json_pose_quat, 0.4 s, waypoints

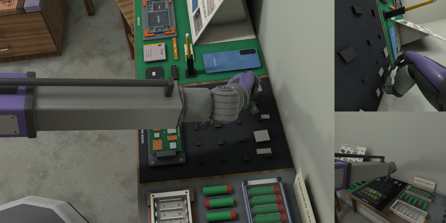R 887 -14 26, 61 -7 -79, 15 99 3, 8, tips 18 28 104, 18 67 105, 7 36 86, -9 31 78, -18 32 70. Base. Camera 553 -608 908, 10 58 -81, 95 -30 -10
{"arm": {"position": [0.887, -0.014, 0.026], "rotation": [0.327, 0.075, 0.942, -0.009], "gripper": 0.008, "thumb": [0.018, 0.028, 0.104], "index": [0.018, 0.067, 0.105], "middle": [0.007, 0.036, 0.086], "ring": [-0.009, 0.031, 0.078], "little": [-0.018, 0.032, 0.070]}, "base": [0.000, 0.000, 0.000]}

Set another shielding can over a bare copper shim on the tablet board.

{"arm": {"position": [0.887, -0.014, -0.001], "thumb": [0.018, 0.029, 0.104], "index": [0.018, 0.068, 0.106], "ring": [-0.009, 0.031, 0.077], "little": [-0.018, 0.033, 0.070]}}
